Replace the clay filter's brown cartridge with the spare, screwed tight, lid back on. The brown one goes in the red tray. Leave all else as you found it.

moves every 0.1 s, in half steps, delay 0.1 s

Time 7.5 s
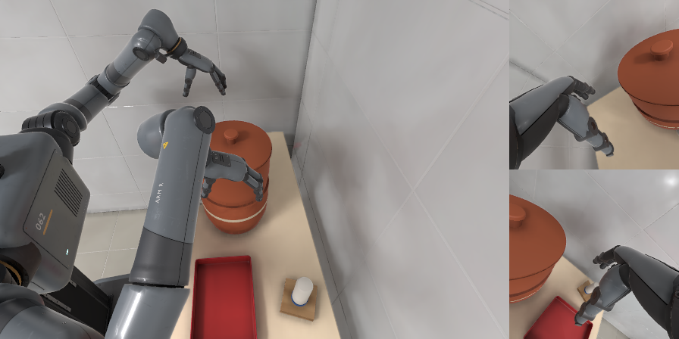C548 R490625350499600501598501520096t517487622i529606624m506607625r482607621e464598257 L464620446500600500402500481096t517513622i529394623m506393625r482393621e373630462

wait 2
Rr501490501
Rr504458495
Rr505436468
Rr504446448
Rr501474452
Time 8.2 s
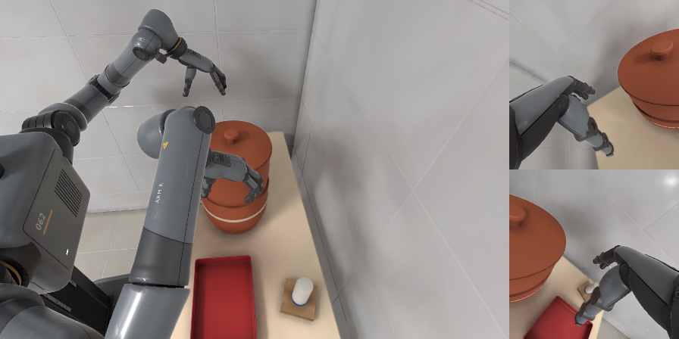C548 R490625350499600501598501520096t517487622i529606624m506607625r487553606e464598257 L464620446500600500402500481096t517513622i529394623m506393625r482393621e373630462

Rr500495474
Rr500500492
Rr500500497 Lm500501500r500501500
Rt500506502i499494501m500494500 L504498491t500495502i499506501m500506500r501506500
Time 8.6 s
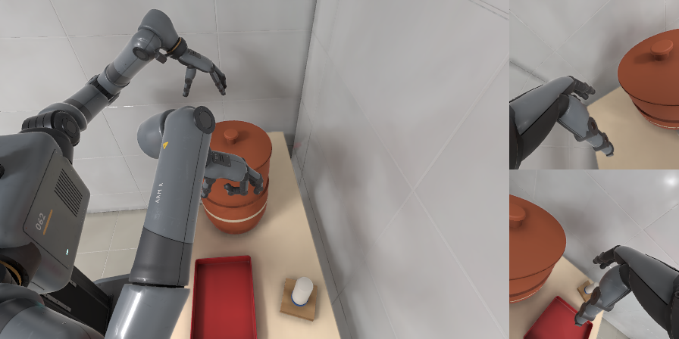C548 R490625350499600501598500520096t517487622i529606624m506607625r487540568e464598257 L464620446500600500402500481096t517513622i529394623m506393625r482393621e373630462

Rt500511502i499489501m500488500 L510496478501502498500t500489502i499511501m500512500r501512500
Rt500512502i499489501m500488500 L520494461i499511501m500512500r501512500
Rt500512500i499488500m500488500 L529492443499504497500t500489500i499512500m500512500r501512500
Rt500510500i499488500m500488500 L537488427500504496500t500489500i499512500m500512500r501512500
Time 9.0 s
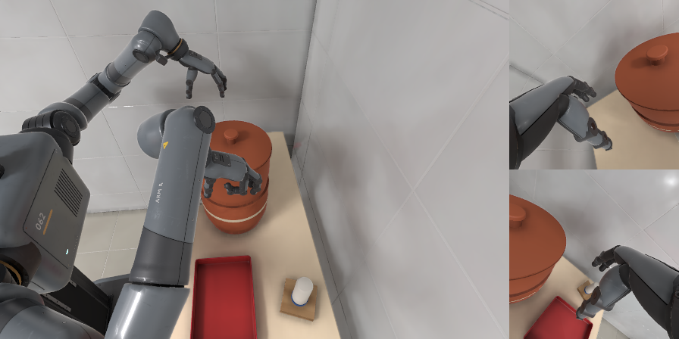C548 R490625350499600500598500520080t517498624i528595625m506596625r487540567e464598258 L467619440501600500402501482081t517503624i528405625m506405625r483405621e377626463

Rt500509500i499489500m500488500 L542488414501504494500t500490500i499512500m500512500r501512500
Rt500505500i500496500m500495500 L545490408501506494500t500494500i500505500m500505500r500505500
Rt500504500i500496500m500495500 L545492408501506494500t500496500i500504500m500504500r500504500e568478490
L544496410499506493500t500497500m500502500e577494484
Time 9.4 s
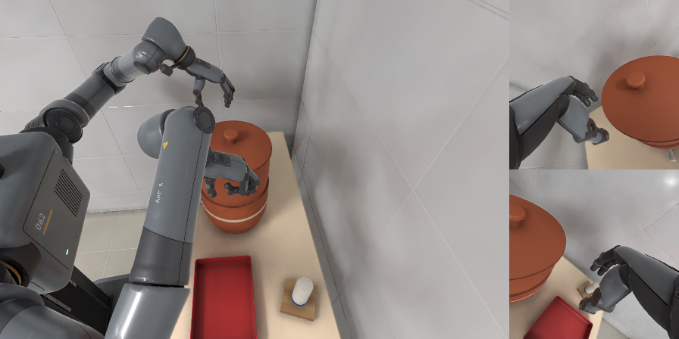C548 R490625350499600500598500520060t517508624i527584625m506584625r487540567e464598257 L476617422504600502401504486059t517492624i527417625m506416625r484416621e388618462

Rt500503500 L542500414499506493500t500497500e577502479
Rt500503500 L536502428498506495500t500497500i500502500
Rt500499500 L526502446500504496500t500489499i499507499m500504499
Rt500506499i500496499m500496499r500500499 L515504465500504496500t500498500i500501500m500501500
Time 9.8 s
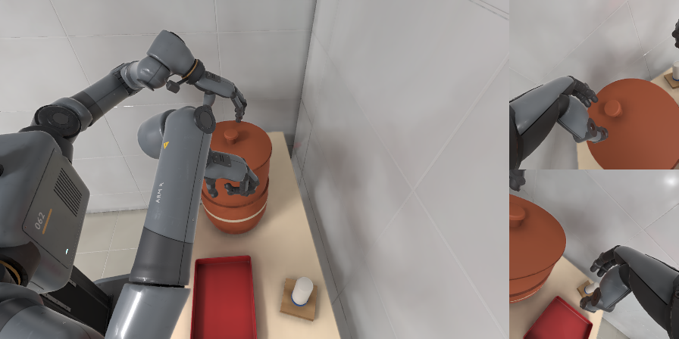C548 R490625350499600500598501520054t517511624i527581625m506582625r487540567e464598257 L486617403508600501401509490051t517488624i527421625m506419624r484418621e403619458

Rt500502500i500499500m500499500r500500501 L507502484499502497500i500498500
Rt500506500i500497500m500497500r500500499
Rt500499500i500502500m500502500r500500501 L502500501m500499500
hold
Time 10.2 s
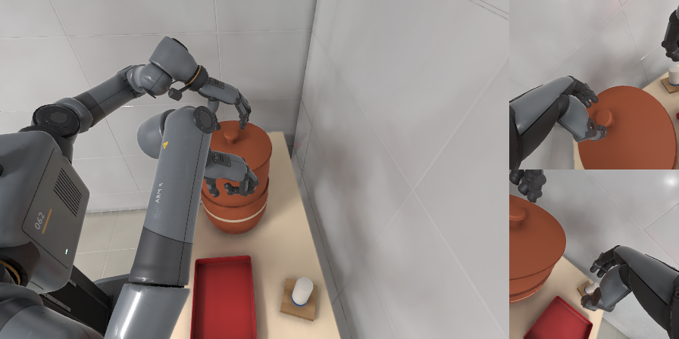C548 R490625350499600501598501520048t517514624i526579625m506579624r487540567e464598257 L487617401510600501401510491051t517487624i527419625m506419625r484418621e404619457

Ri500502500m500502500
Lt500501500
L498504499
L499514497
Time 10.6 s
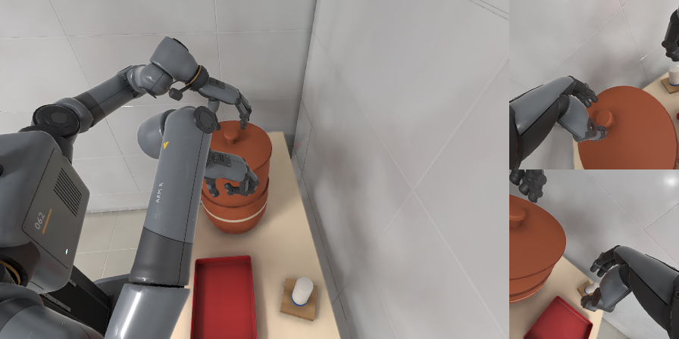C548 R490625350499600501598501520052t517512624i527581625m506581624r487540567e464598257 L487618401510600501401510491052t517488624i527419625m506419624r484418621e404619457

L500526496
L500534496
L499538497
L498534499
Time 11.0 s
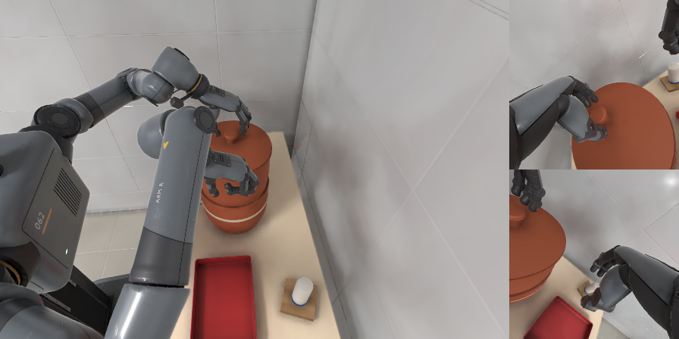C548 R490625350499600501598501520052t517512624i527581625m506581624r487540567e464598257 L487625400509600501401510491052t517488624i527419625m506419624r484418621e402622458

L500524500
L500512500
L500506500
hold
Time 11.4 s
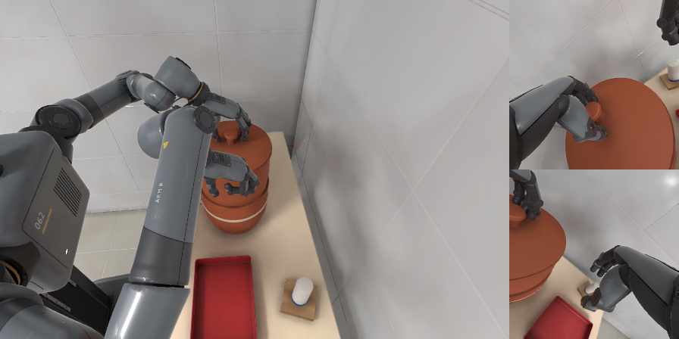C548 R490625350499600501598501520052t517512624i527581625m506581624r487540567e464598257 L487628401510600501401510490052t517488624i527419625m506419624r484418621e401624458

hold
Li500501500
Lt500494500i499506500m500506500r501506500
Lt500488500i499512500m500512500r501512500
Li499512500m500512500r501512500
Lt500489500i499512500m500512500r501512500
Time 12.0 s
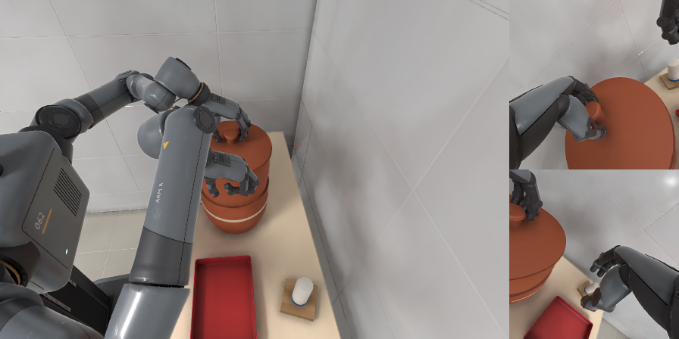C548 R490625350499600501598501520052t517512624i527581625m506581624r487540567e464598257 L487628401510600501401510491034t517479624i526429625m506428625r485428621e401624458

Lt500490500i499512500m500512500r501512500
Lt500490500i500500499m500507500r500505500
Lt500498499i500502499m500500499r501506500
Lt502483495i499510497m500503498
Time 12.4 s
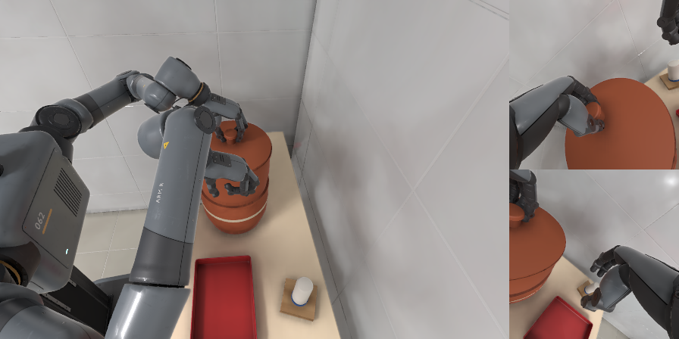C548 R490625350499600501598501520052t517512624i527581625m506581624r487540567e464598257 L487628401510600501401510491023t517474625i525433625m506436625r486437621e401624458

Lt503470488i498520494m500509496
L500498500t505461482i498525491m500513495
L500488500
L500474500t505462482i498525491m500514495r500502500
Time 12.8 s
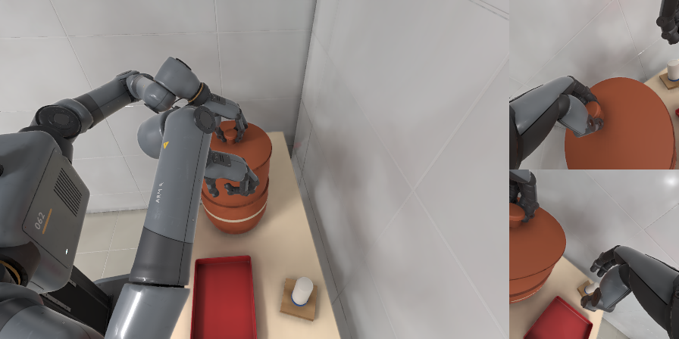C548 R490625350499600501598501520052t517512624i527581625m506581624r487540567e464598257 L487628401509600501401509490019t517471623i525434625m506435624r486440621e401624458

L500456504i498526490m500514494
L501442512t506463482m500515494
L506442531501506498500
L514458558501514498500
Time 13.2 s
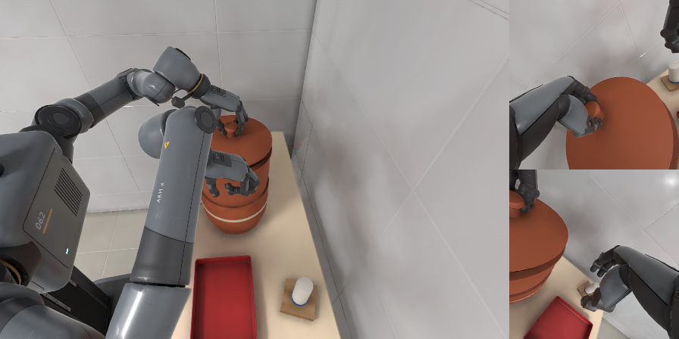C548 R490625350499600501598501520052t517512624i527581625m506581624r487540567e464598257 L487619403510600501401510491019t515470623i525434625m506435625r486442621e403620458

L519478581500520500500
L522492593500522500500
L525498598500522500500
L525498598501520498500
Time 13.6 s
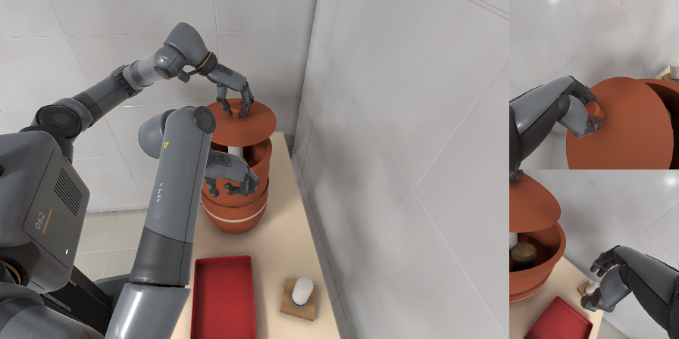C548 R490625350499600501598501520052t517512624i527581625m506581624r487540567e464598257 L493616423509600499401509508019t515470623i525435625m506435625r486442621e396621460

L523498597501520498500
L523498597501522498500
L524500596501522498500t508463482
L523500597503520499500
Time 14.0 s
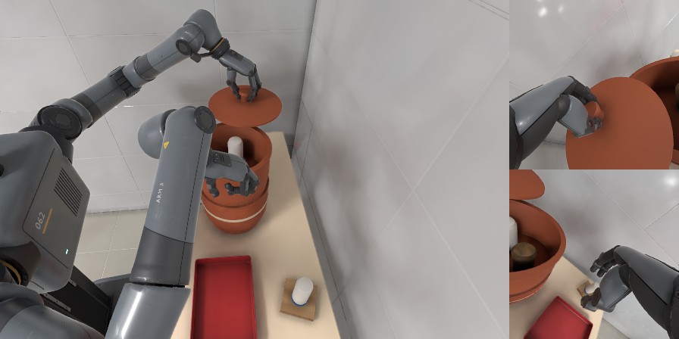C548 R490625350499600501598501520052t517512624i527581625m506581624r487540567e464598257 L498617442509600497403510523019t515470623i525435625m506435625r486442621e396621460

L523498591502520501500
L521498586500520500500
L517496571501516498500
L512496553503512499500
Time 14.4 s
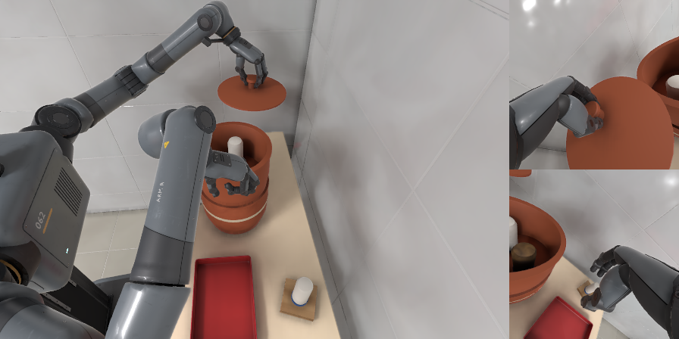C548 R490625350499600500598501520052t517512624i527581625m506581624r487540567e464598257 L503618462509600495408510537019t517470623i525434625m506435625r486442621e404619457

L506494531
L501494513503502499500
hold
hold
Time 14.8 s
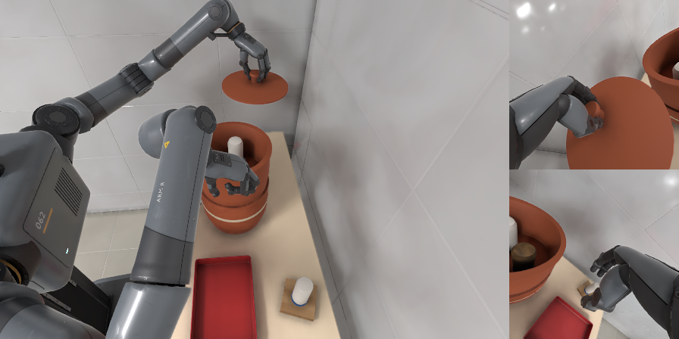C548 R490625350499600500598501520052t517512624i527581625m506581624r487540567e464598257 L505618468509600496409510541019t517470623i525434625m506435625r486442621e407617456

L498494499500500500500
hold
hold
hold
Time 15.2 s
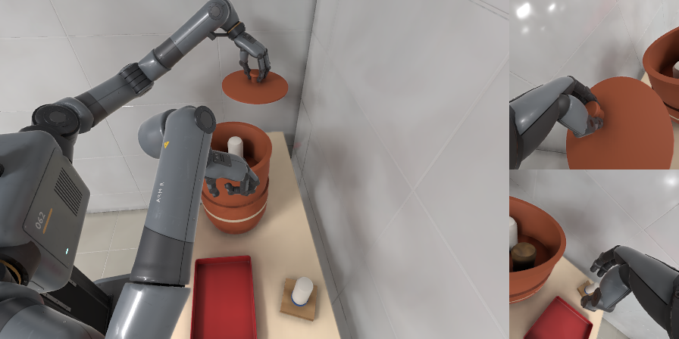C548 R490625350499600500598501520052t517512624i527581625m506581624r487540567e464598257 L505618469509600496409510541019t517470623i525434625m506435625r486442621e407617456

R497498497 L497492497
L495490496
R497498497
hold
hold
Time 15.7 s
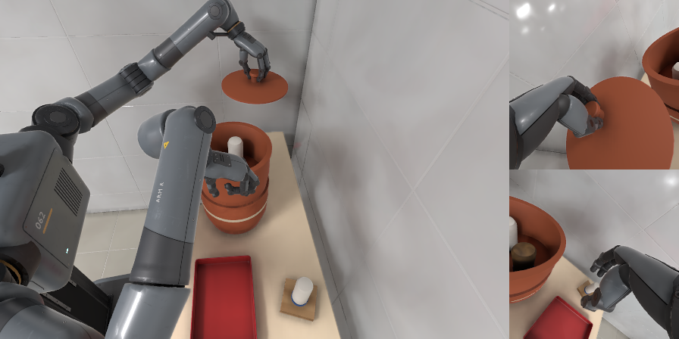C548 R490625350499600500598501520052t517512624i527581625m506581624r487540567e464598257 L504618468509600496409509541019t517470623i525434625m506435625r486442621e407617456

L499494497
hold
R494500499502500501500
R487502505506502507500 Lm500516493
R475506513511504514500e498498499
R462512522519506521500e495492496
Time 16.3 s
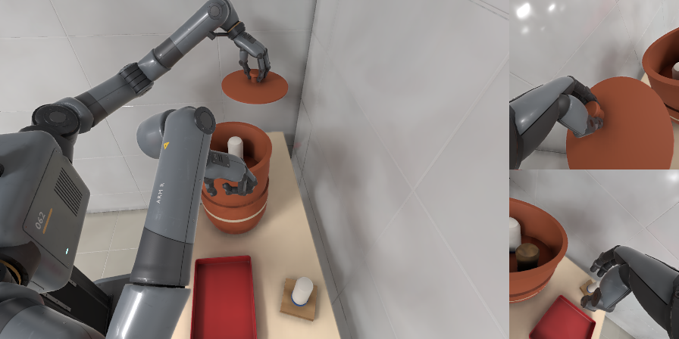C548 R487626352494600505598505519052t517512624i527581625m506581624r487540567e464598257 L505618468509600496409510541019t517470623i525434625m506435625r486442621e407617456

R450512528525510528500e495492496
R440510533530516537500e496492494
R430506535532522547500e496492494
R422500538534528557500e494490493
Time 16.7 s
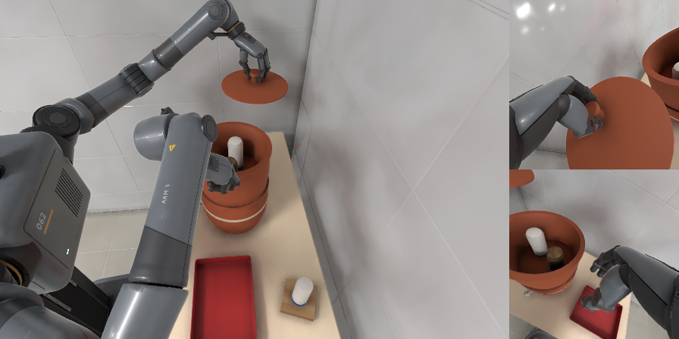C548 R473628360469591527595529511052t517512624i527581625m506581624r487540567e463596256 L505618468509600496409510541019t517470623i525434625m506435625r486442621e407617456

R419492541535536565500e492488492
R421480542533546574500e492488492
R427468542529554583500e493488490
R439456539524560589500e491488490
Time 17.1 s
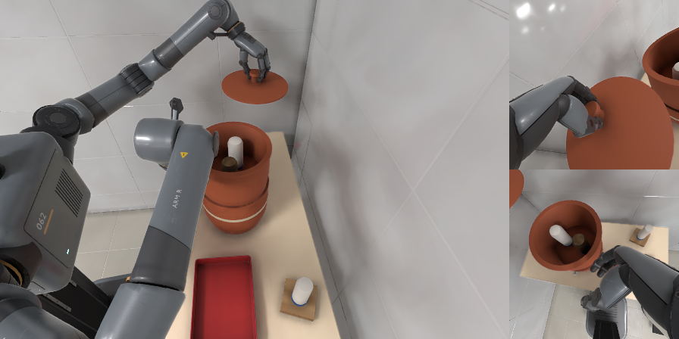C548 R456623370444556561567574494052t517512624i527581625m506581624r487540567e461593254 L505618468509600496409509541019t517470623i525434625m506435625r486442621e407617456

R457448538519566596500e490488487
R476444535514568602500e490490487
R497442531508572606500e490490487
R517446527503572606500e490492487
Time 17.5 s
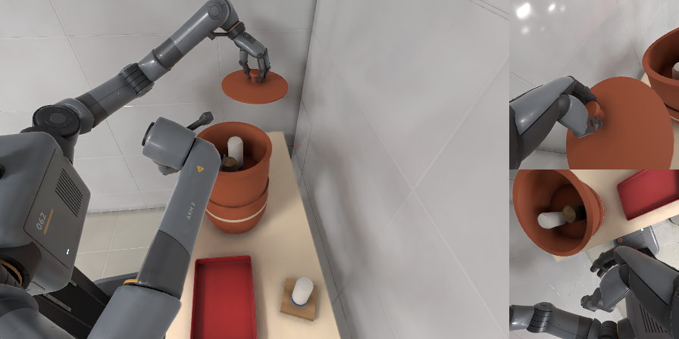C548 R451610380461509592491599486052t517512624i527581625m506581624r487540567e459590252 L505618468509600496409509541019t517470623i525434625m506435625r486442621e407617456

R533454523498570604500e490490487
R547464516494566602500e491492490
R554476511493562600500e491494490
R557484503495558592500e490494487
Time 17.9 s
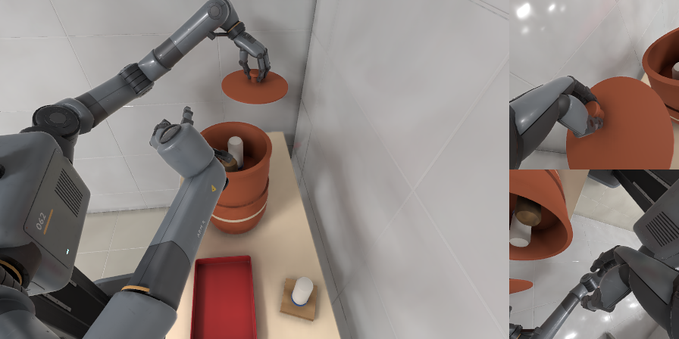C548 R462602385509502600422562506052t517512624i527581625m506581624r487540567e457588250 L504618468509600496409510541019t517470623i525434625m506435625r486442621e407617456

R557492499494552583500e491494490 Lt507463483
R552498497494544574500e493496490
R544502493495536561500e494496493
R536504494497530547500e494498493
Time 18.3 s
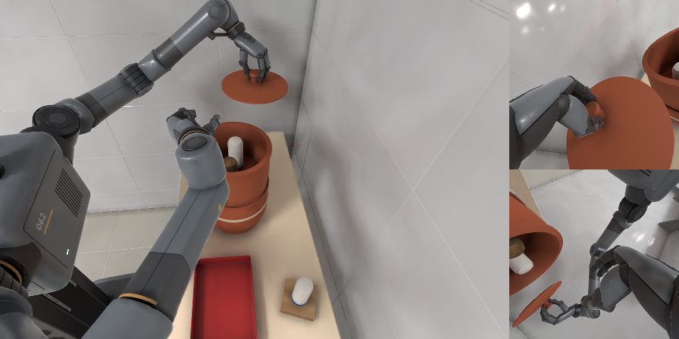C548 R475602384536521591407512535052t517512624i527581625m506581624r487540567e456587248 L505618468509600496409510541019t517471623i525434625m506435625r486442621e407617456

R525504493498522534500e496500494
R513502495499512522500e497498497
hold
R499500497
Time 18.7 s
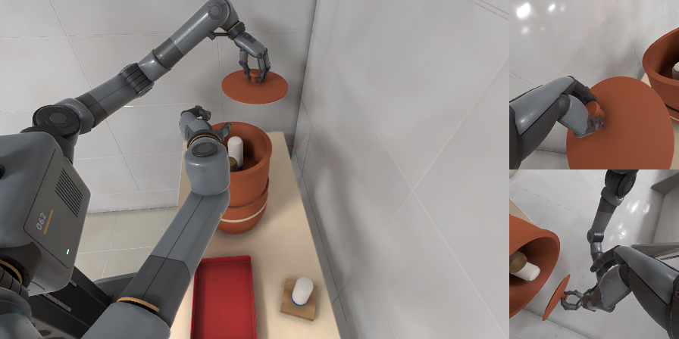C548 R479603383542529586410497544052t517512624i527581625m506581624r487540567e455586248 L505618468509600496409510541019t518471623i525434625m506435625r486442621e408617456

hold
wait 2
R498498499501502503500
R503494508500506509500
R509490519500514520500
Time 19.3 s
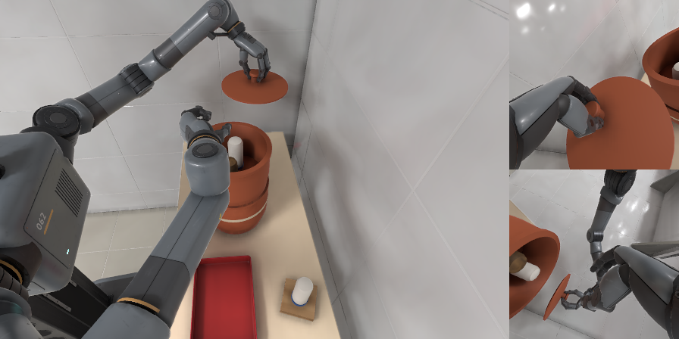C548 R480602384543531585412492548052t517512624i527581625m506581624r487540567e456586248 L505618468509600496409509541019t518471623i525434625m506435625r486442621e408617456

R518488530499522532500
R522488538498530545500
R526490546497538557500
R527494553496546568500
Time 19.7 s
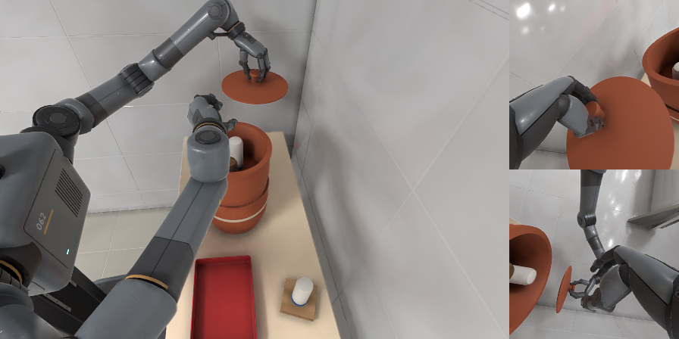C548 R485601392547547575430468564052t517512624i527581625m506581624r487540567e458583256 L505618468509600496409509541019t518471623i525434625m506435625r486442621e407617456

R527504558497552577500
R525516557496560583500
R520528555494566589500
R511540549491572590500
